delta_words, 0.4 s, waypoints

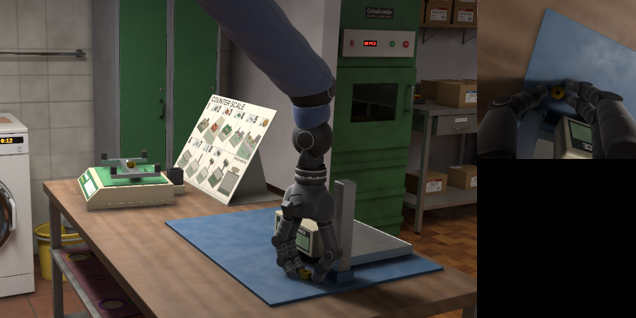R 149 462 1136, 1 100 0, -73 1 68, 32, tips 0 -28 177, 15 26 178, -15 26 178. Base. Camera 493, 1 21 98, 100 -3 0

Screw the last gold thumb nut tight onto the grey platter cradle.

R left 1 tipaway 0 close 8t500506500i500495500m500495500 B500500500
